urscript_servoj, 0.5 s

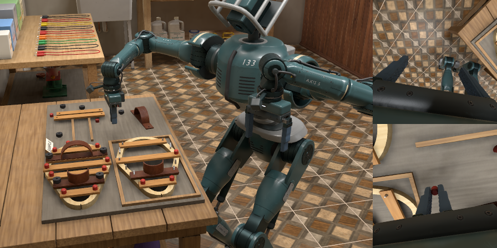R joints 99 87 -107 115 -93 84 54, 358 -414 87, 0 -1 -100, -42 -91 1, 15. L joints 117 71 -93 111 107 -108 42, 380 342 274, 0 0 -100, 0 -100 0, 110. Torso joints 256. Base. Camera 1371 1055 855, -63 -66 -41, -72 69 0
servoj([1.7334, 1.5153, -1.8588, 2.0143, -1.6267, 1.4574, 0.9345]) # right
rq_move(221) # right
servoj([2.0497, 1.2477, -1.6280, 1.9314, 1.8613, -1.8813, 0.7255]) # left
rq_move(0) # left
set_torso([0.256])
set_base([0.000, 0.000, 0.0000])

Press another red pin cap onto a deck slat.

servoj([1.7651, 1.1493, -1.9468, 1.9957, -1.5826, 1.3552, 1.2656]) # right
rq_move(255) # right
servoj([2.0516, 1.2471, -1.6268, 1.9305, 1.8635, -1.8834, 0.7261]) # left
set_torso([0.255])
